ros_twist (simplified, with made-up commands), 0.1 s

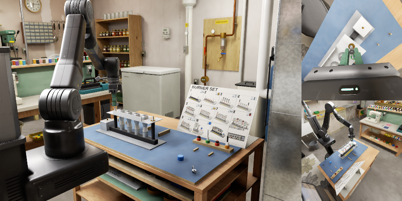R 515 265 187, 0 0 -100, 70 72 0, 15. Base. Camera -365 -853 524, 71 67 -22, 68 -73 -2

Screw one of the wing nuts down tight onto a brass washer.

twist: {linear: {x: 0.000, y: 0.000, z: 0.000}, angular: {x: 0.00, y: 0.00, z: 0.00}}
gripper: {position: 0.010}
cmd_vel: {linear: {x: 0.000, y: 0.000}, angular: {z: 0.00}}
